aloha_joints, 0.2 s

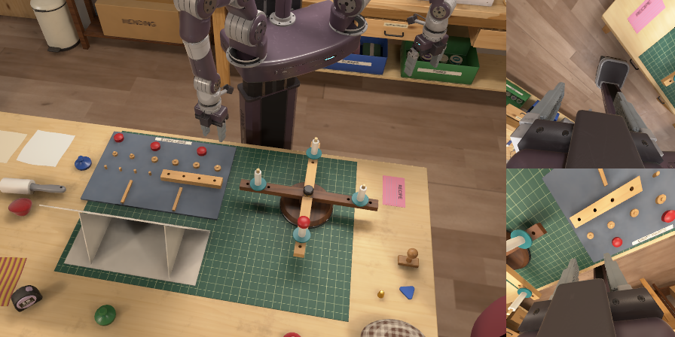R joints 58 20 41 128 -7 -8 1, 168 -356 191, 1 2 -100, -79 -61 -2, 49. L joints 35 4 28 122 0 26 -35, 285 345 313, 0 0 -100, 0 -100 0, 94. Torso joints 949. Base. Camera 1168 -665 1311, -57 25 -78, 42 91 -1
[0.608, 0.067, 0.485, 2.134, 0.001, 0.457, -0.608, 1.00, 1.018, 0.343, 0.711, 2.241, -0.127, -0.145, 0.016, 0.52, 0.949, 0.000, 0.000, 0.000]

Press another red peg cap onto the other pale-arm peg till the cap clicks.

[0.606, 0.066, 0.485, 2.135, -0.002, 0.456, -0.604, 1.00, 1.288, 0.369, 0.783, 2.205, -0.012, -0.203, -0.547, 0.52, 0.949, 0.000, 0.000, 0.000]
